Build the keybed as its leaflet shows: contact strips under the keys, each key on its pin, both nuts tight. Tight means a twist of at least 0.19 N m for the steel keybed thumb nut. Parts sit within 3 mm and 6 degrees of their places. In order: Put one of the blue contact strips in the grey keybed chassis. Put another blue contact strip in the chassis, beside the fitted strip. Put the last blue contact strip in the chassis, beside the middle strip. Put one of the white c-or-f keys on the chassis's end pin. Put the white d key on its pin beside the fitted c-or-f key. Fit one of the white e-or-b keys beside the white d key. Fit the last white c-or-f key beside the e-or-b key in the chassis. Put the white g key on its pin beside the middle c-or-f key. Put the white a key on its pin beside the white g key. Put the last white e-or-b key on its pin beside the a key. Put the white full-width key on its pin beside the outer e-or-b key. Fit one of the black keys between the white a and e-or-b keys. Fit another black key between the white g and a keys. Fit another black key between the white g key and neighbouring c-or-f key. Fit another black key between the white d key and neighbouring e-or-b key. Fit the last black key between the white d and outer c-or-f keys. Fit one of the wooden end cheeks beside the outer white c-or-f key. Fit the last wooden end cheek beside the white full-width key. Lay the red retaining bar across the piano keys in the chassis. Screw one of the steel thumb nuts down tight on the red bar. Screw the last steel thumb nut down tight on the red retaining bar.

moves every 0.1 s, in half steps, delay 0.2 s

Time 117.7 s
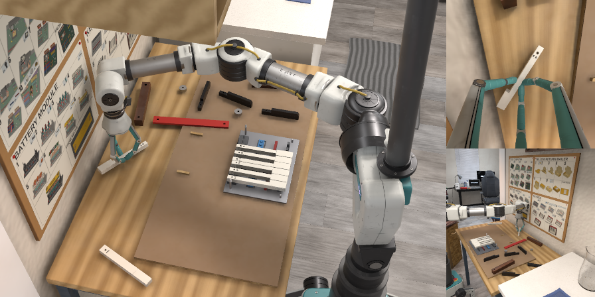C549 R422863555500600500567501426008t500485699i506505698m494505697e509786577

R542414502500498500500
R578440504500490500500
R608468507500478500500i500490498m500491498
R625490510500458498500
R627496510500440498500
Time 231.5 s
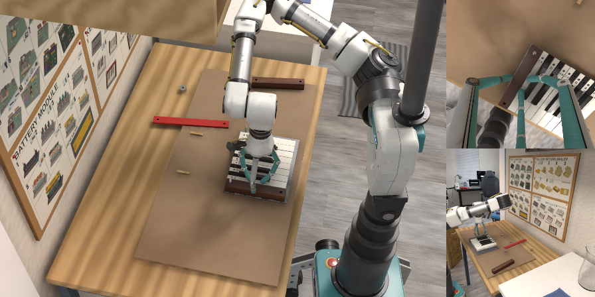C549 R522861525497600491524509597037t500471700i520512698m482512698e528760614

Rm496503501
Rm496502501
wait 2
R504478502
R507456512i503501500m494504501
R510442540t500499500i504502501m495502501
R517446569502498500500i504502501m498500500
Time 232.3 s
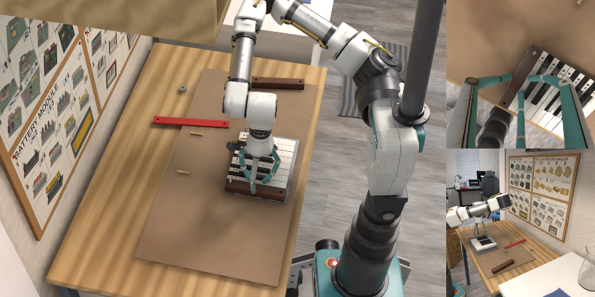C549 R523858525497600492524509597044t500470700i522513698m476515699e529759616

R523466601504496500500m500499500
R526482617504494500500e605524609
R528494625504494498500i501500500e620536614
R528496627504494498500e629546608
R528496627e637558598
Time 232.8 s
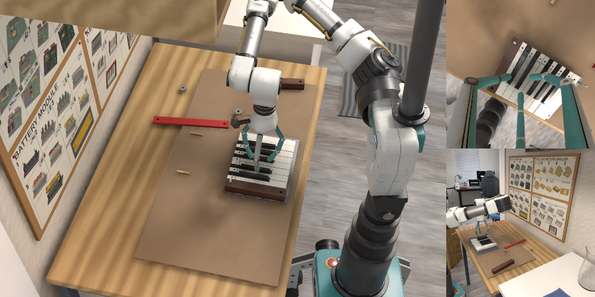C549 R527851546497600493521508597049t500469700i526515699m474516699e548761636

R530498627504494500500e644566587
R530500627506494498500
R530500627
R528498627506496498500
R528498627506496500500
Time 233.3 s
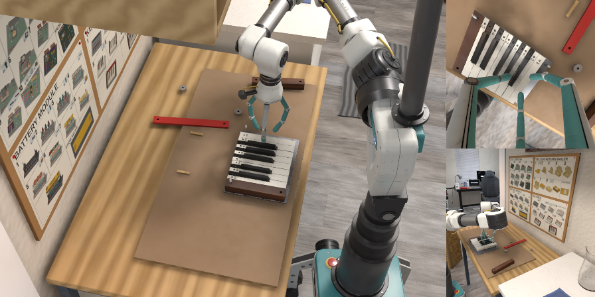C549 R532851572498600494517506598049t500469700i526515699m474516699e578775655

R528498627506494500500
R528498627
R528498627506494498500e620584498
R528498627e604582489
R528498627506494498500e589572484
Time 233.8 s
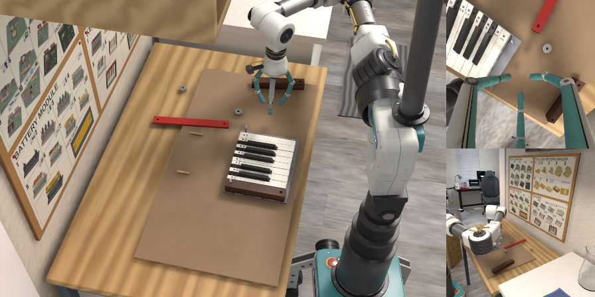C549 R537851600498600496514504599049t500469700i526515699m474516699e608793659

R528498627e585546482
R528498627506494498500e581514484
R528500621e577490486
R521514595506496500500e557482487
R515528563e542480490
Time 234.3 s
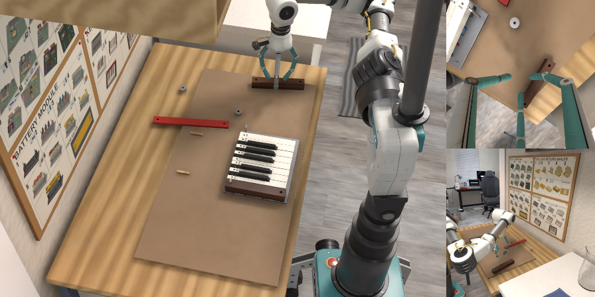C549 R543851628500600498510502599049t500469700i526515699m474516699e626802656

R507524530504498500500e524484495
R504514510
hold
R500498498
hold
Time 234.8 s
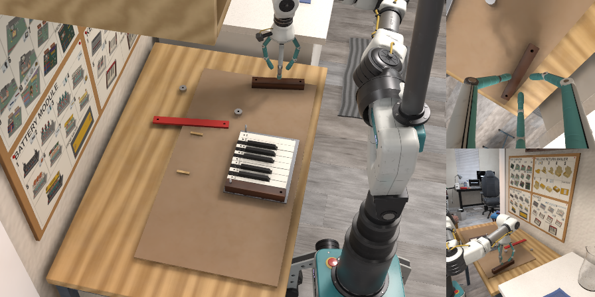C549 R545855639500600500509500600049t500469700i526515699m474516699e631799655

R502500498
R502512496
R502526494500498500500
R502538492500496500500
R500540494
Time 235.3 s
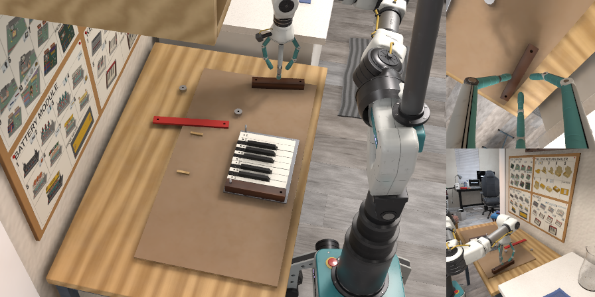C549 R545857639500600500508500600049t500469700i526515699m474516699e631799655

R500536494
R502528496
R502516498
hold
hold
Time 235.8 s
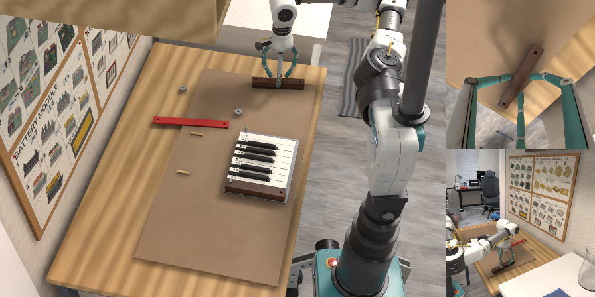C549 R545865638500600500507500600049t500469700i526515699m474516699e632798655

Rt500503500i498499500m502499500
Rt500506500i496498500m504497500
hold
Rt500506500i496498500m504497500
Rt500500499i497498500m504498500
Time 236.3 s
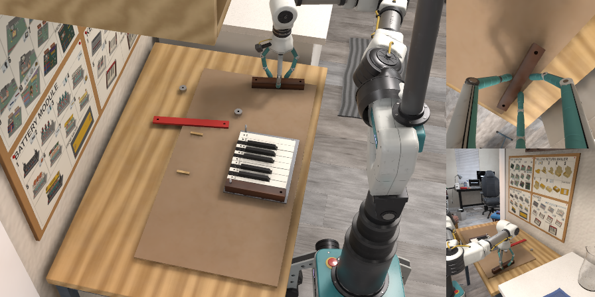C549 R545865638500600500507500600042t500473700i524514699m476514699e632798655

Rt500502499i500499500m501499500
Rt500506498i496497498m505496498
Rt500511497i491494497m509494497
Rt500512497i489493496m511492496
Rt500512497i492492497m508492497
Ri496492498m504492498
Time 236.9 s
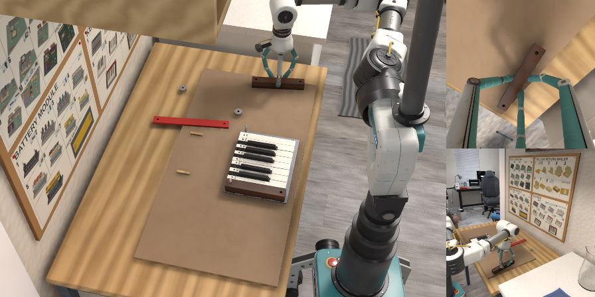C549 R545865638500600500507500600032t500476699i517512698m483512698e632798655

Rt500511498i498492499m502492499
Ri498491499
hold
R502494498m502491498
R502478498
R502456496t500512497i499491499m501491499e498506500
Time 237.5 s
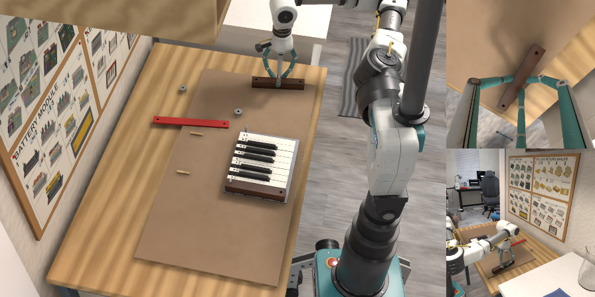C549 R545865638500600500507500600030t500475699i516511698m485511698e632798655

R502432496e496502502
R500416492e488500505
R497412476i500491499m500491499e474496507
R494416454502502500500e467482512
R488438422502506500500e457472514
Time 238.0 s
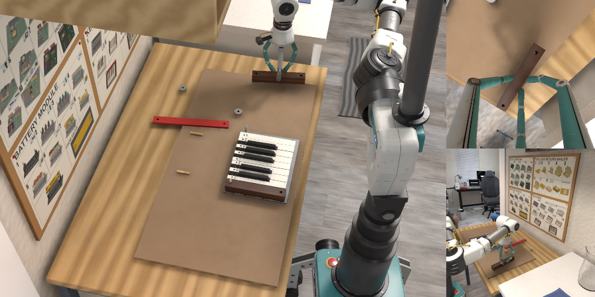C549 R545854638500600500507500600030t500475700i516511698m484511698e630798655

R485462397500508500500
R480484381500510500500
R478492375498510500500
R480496373498510500500
R480496371498510500500
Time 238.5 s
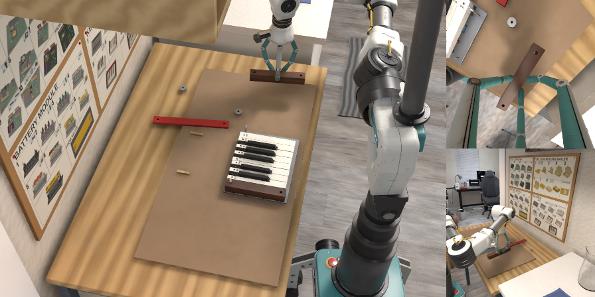C549 R542845620500600501512499599030t500475700i516511698m484510698e616792659

R482498371498510500500
R480498373498510500500
R482500375498508500500
R484506383498508500500
R488520408
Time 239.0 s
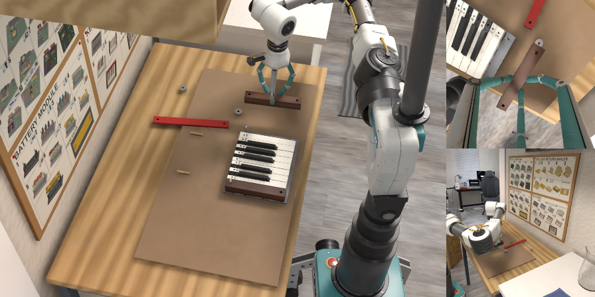C549 R537845592500600501519499598030t500475700i516510698m484510698e590784658

R493532442498504500500
R499528472
hold
hold
R502498498
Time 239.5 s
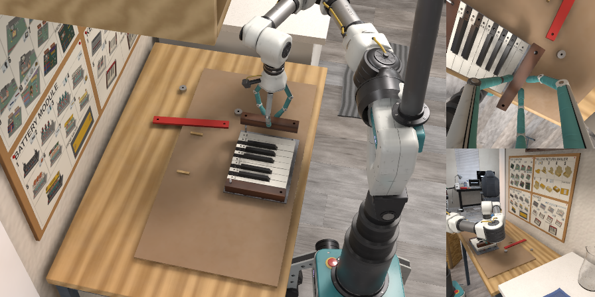C549 R535850578500600500522500597030t500474700i516510698m484510698e576783655

hold
hold
R502500500500500502500
R504502500498500502500
R504504500
R504504500
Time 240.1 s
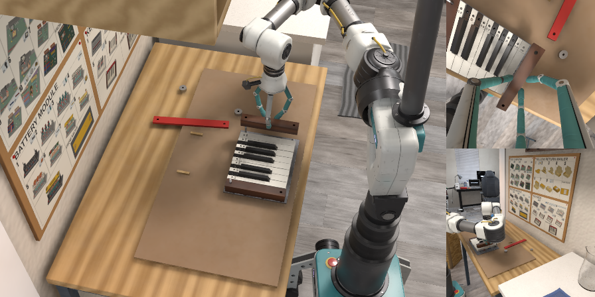C549 R535850578500600500522500598030t500474700i516510698m484510698e577783655

R502504498
R502506498
R502508496
R502510496
R502508496
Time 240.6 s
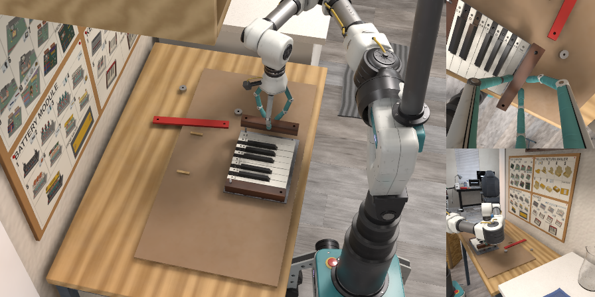C549 R535852578499600499522501597030t500474700i516510698m484510698e578784656

R502504498
hold
hold
R502498498
Rt500513496m499492498
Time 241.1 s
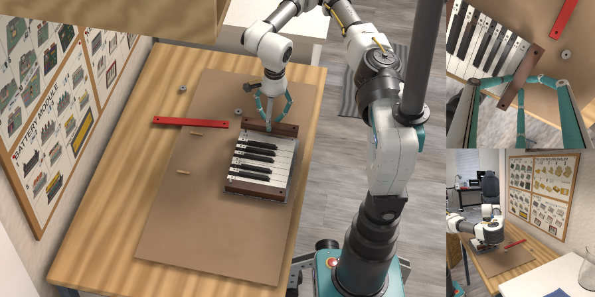C549 R535853578499600499522501597030t500474700i516510698m484510698e578785656

hold
hold
R502502498
R502504498
R502506498
R502506496
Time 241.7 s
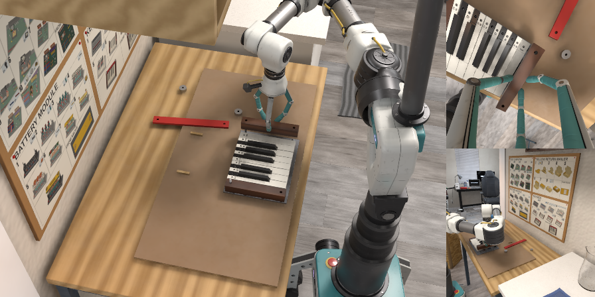C549 R535854578499600499522501597030t500474699i516510698m484510698e579785656

R502506496
R502508496
R502514498
R502520498
R502522498
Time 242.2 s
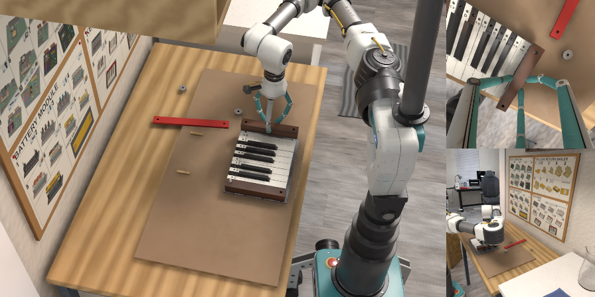C549 R535856578499600499522501597030t500474699i516510698m484510698e578785656

R502522498
R502516498
R502510498t500510498i499494499m499494500
Rt500503499i500498500m500498500
Rt500499500i501500500m499500500
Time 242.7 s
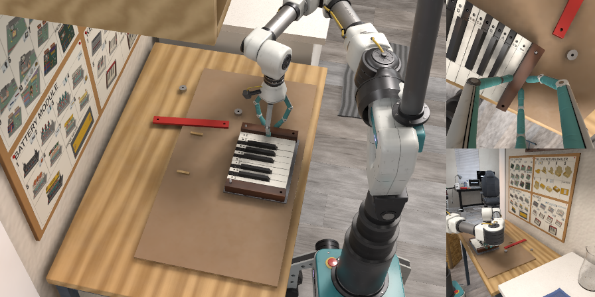C549 R535861578499600499522501598030t500474699i516511698m484510698e578787656

Rt500498500i502500500m499500500
Rt500498500i502500500m498500500
Rt500497500i503501500m497501500
Rt500496500i503501500m496501500
hold
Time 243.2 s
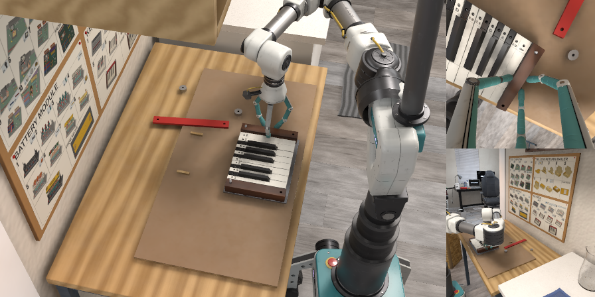C549 R535861578499600499522502597034t500473699i518512698m482511698e579787656

Rt500496501m499501500
hold
Rt500497501
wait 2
R502486496e508492504
R502472496e508488504
R502450498t500501500i503501500m498501500
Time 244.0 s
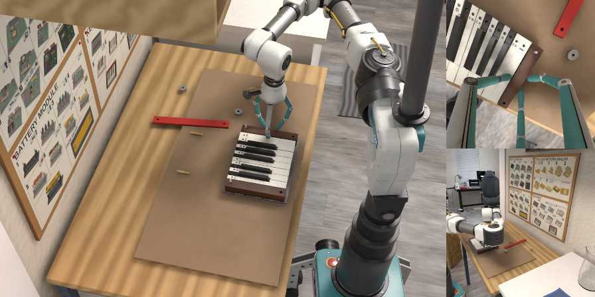C549 R535861578499600499522502597041t500468700i520513699m480513698e579786656

R502438498t500503500i504502501m496501501
R502438498i504502501m496501501
R502450498m497501501
R502468498i502500500
hold
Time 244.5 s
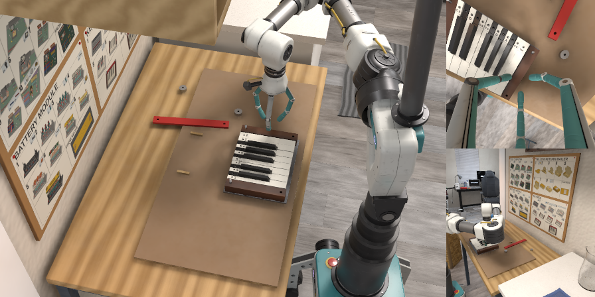C549 R535850578499600499522501597045t500470700i524515699m476514699e578783656

Rm499500500
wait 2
Rt500496501i503502501m497502501
Rt500480504i517510504m483510504
Rt500459504i537521504m463521504
Rt500446499i548528499m452528499
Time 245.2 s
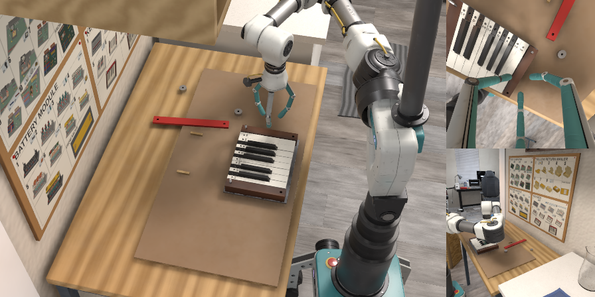C549 R535848578499600499522501597061t500463702i532518701m469518701e578783655

Rt500457496i538522496m461522496
Rt500477496
Rt500493498i507504498m493504498
hold
hold
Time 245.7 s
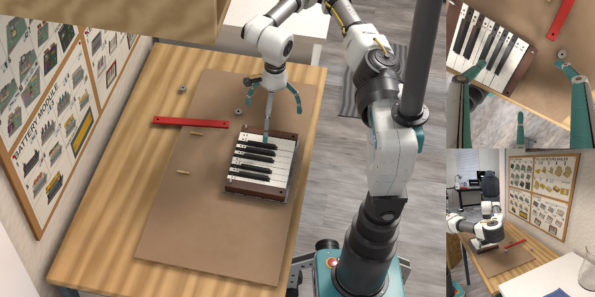C549 R535848578499600499522501598175t500404700i582547700m417548700e578783655

R478498503t500505500i495498500m505497500
R452498510500498500500t500511500i490495500m510495500
R415498522500496500500t500512500i490494500m510495500
R389498529500494500500t500511500i491494500m510495500
R375496534502492502500t500511500i491494500m510494500e455492484
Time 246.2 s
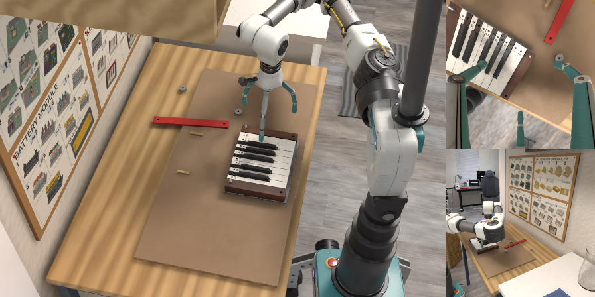C549 R528848580500600499521501598158t500415700i574543700m426543700e576783655

R370498536502492502500t500511500i491495500m509494500e451486480
R370498536502492502500t500511500i491495500m509494500
R370498536502494502500t500511500i491495500m510494500
R368498536502494502500t500511500i491495500m510495500
R367498534502492502500t500511500i490495500m510495500
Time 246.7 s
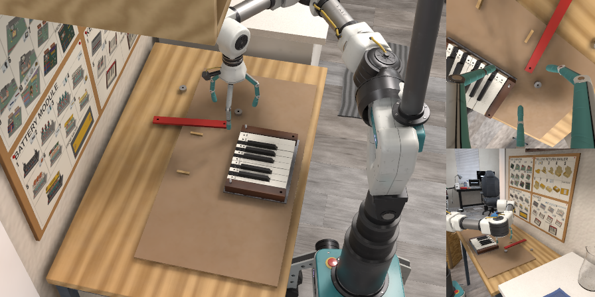C549 R497848588500600499515501599119t500435700i558533700m443532700e563780650

R369500534502492502500t500511500i490494500m510494500
R377506534502492502500t500512500i490494500m510494500
R399528529t500512500i490494500m510494500e444508465
R425550520t500512493i490494499m510494495e461512474
R458562510500498504500t500512481i490494488m510494485
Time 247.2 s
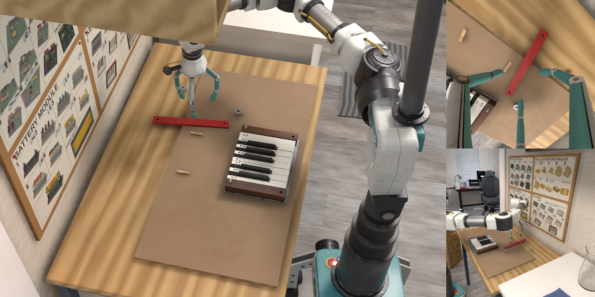C549 R473850595501600500511500599085t500453700i543525700m458524700e549780641

R482558505t500512471i490494478m510494475
R498540500t500504487i491495472m505497482
Rt500503489i497498487m503498487
Rt500501499i501501501m500501500
Rt500505495i498499504m504498499
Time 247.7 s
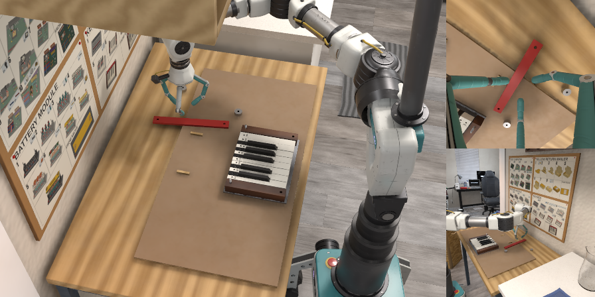C549 R467861597500600500510500600051t500468672i528516673m473516673e546784639

Rt500501497i498499493m501499495
R502500498502500500500t500501499i497498497m502498498
R502514498t500503499i496498498m504498498
R502530496504500500500t500499499i501500497m499501498
R502548496506500500500
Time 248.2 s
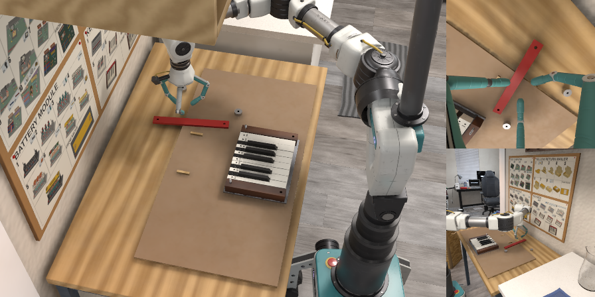C549 R467861597500600500510500600044t500471669i525514672m475514671e546784639

R502556496508500502500
R502556496508500502500
R502554498
R502544498
R502534500
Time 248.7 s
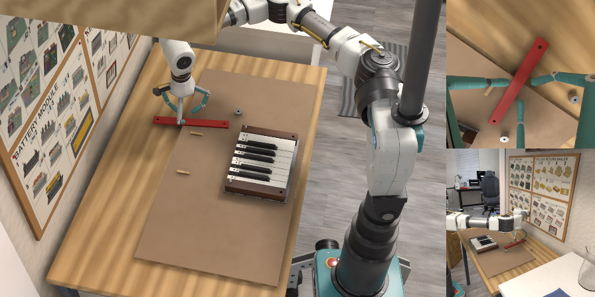C549 R467873597499600505510495599048t500469668i526515668m474515668e544788638

R502520500
hold
hold
R502502500502500500500t500502501i498499500m502498500
Rt500508501i493496500m507496500
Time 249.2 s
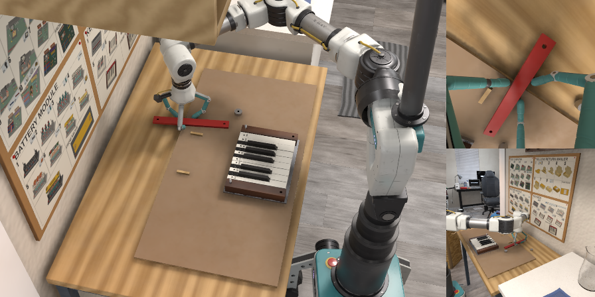C549 R467877597499600505510495599048t500470667i526515668m474515668e543789638

Rt500501500i499500499m501499499
Rt500504498i496498498m504498497
Rt500506497i493496496m507496496
Rt500508498i492495497m508495497
hold
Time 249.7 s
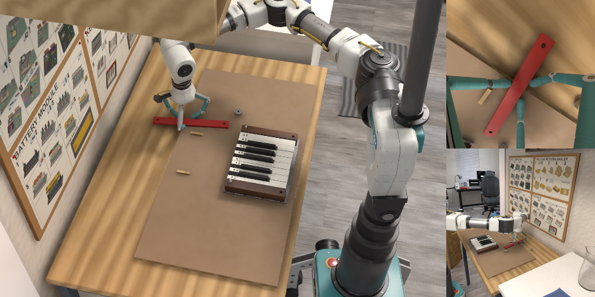C549 R467878597499600505510495599036t500474666i520512666m480512666e543789637

Rt500507498i496496499
Ri497496499
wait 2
R504478498
R504456498
R502428498
R504412496500498500500i498495498m501495498
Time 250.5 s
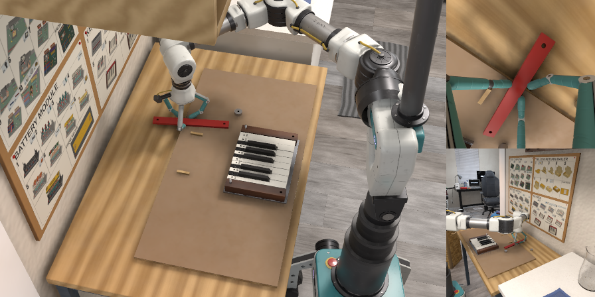C549 R467877597499600506510494599032t500475666i517512666m483512665e544789638

R509406488500490500500i497496498m502496498e504462502
R521406475500480498500
R540424452500462498500
R557448433498444496500
R568474419498432496500
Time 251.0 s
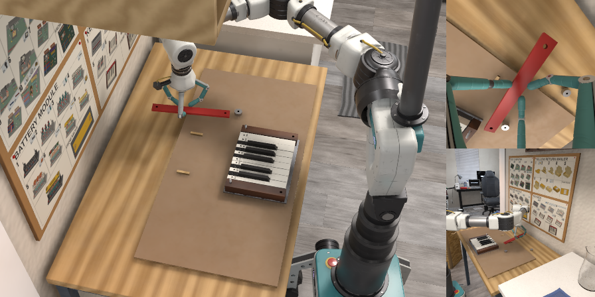C549 R469859595499600505502495600031t500476666i516512666m483512665e545781639

R574488412498428494500
R574494410498426496500
R574496410498426496500
R574496412498424496500e494498496
R574498412498426496500e488498491
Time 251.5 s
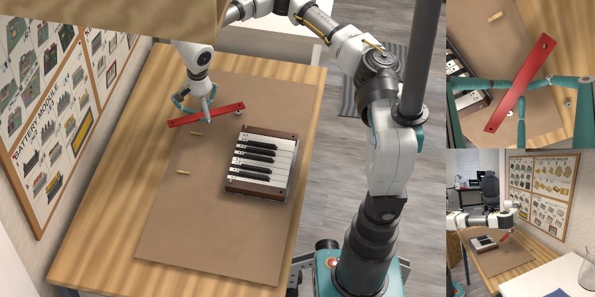C549 R485854576499600504449496586031t500476666i516512665m483512665e545781639

R574498412496426496500e483498485
R574498410496426496500e479504483
R574504412496428496500e477504481
R568514421498432498500
R551532439498448498500
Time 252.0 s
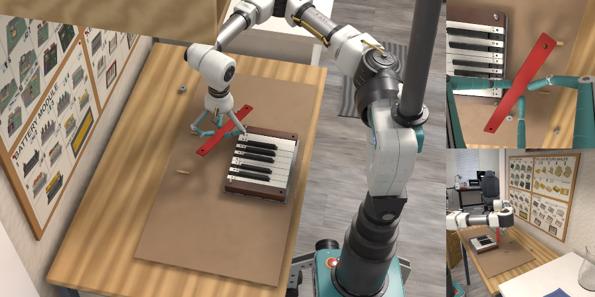C549 R499854559499600501414499550031t500476666i516512665m483512665e541780635

R532542462498468498500
R515536483498486498500
R506518494
hold
hold
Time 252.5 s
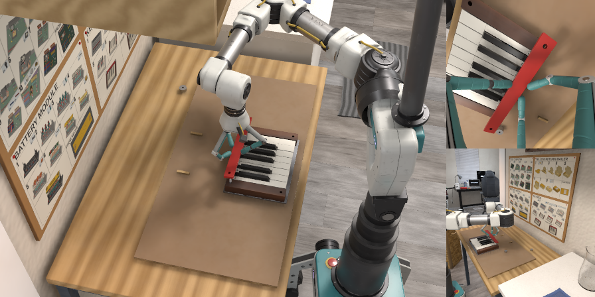C549 R507861549500600500403500523031t500476666i516512665m483512665e537783632

hold
R502498498504500504500
R502498496506500508500
R502498496509500512500
R502500496509500514500
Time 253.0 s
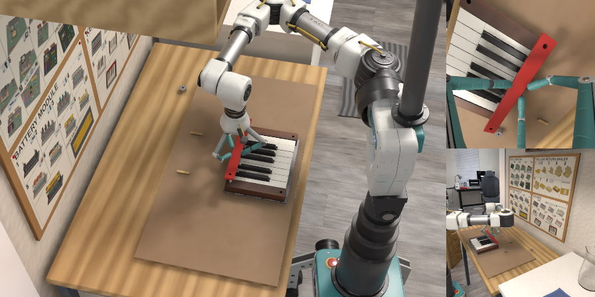C549 R507862549498600501403498523031t500476666i516512665m483512665e537783632

R502500496509500514500
R502500496509500512500
R502500496
R502502498
R502506498i499495499
